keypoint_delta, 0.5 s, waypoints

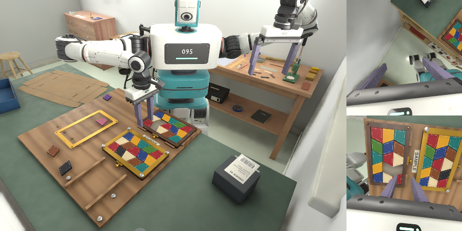R -106 537 660, 1 100 0, -66 1 -75, 47. L 381 341 738, 0 100 0, -100 0 -7, 128. Base. Camera 602, 1 61 79, 100 -2 0

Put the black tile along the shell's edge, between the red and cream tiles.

R343501369505500493491499507 L500500500 B500500500
